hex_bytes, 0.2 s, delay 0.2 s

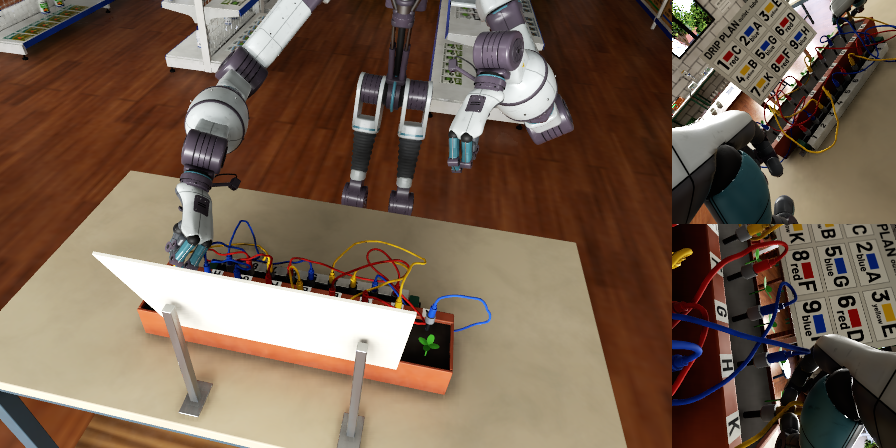R -308 735 679, -53 76 -37, 43 -13 -89, 0, tips 21 43 131, 28 69 135, 9 55 79. L 314 604 891, 15 98 -9, 52 0 85, 14, tips 24 -34 133, 26 -83 135, 9 -54 93. Base. Camera 861, 3 66 75, 100 -4 0

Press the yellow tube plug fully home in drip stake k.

7DC8077D3800800800FFF800800800800800800800800800800800800800800800E0E800800800800800800800800800800800800
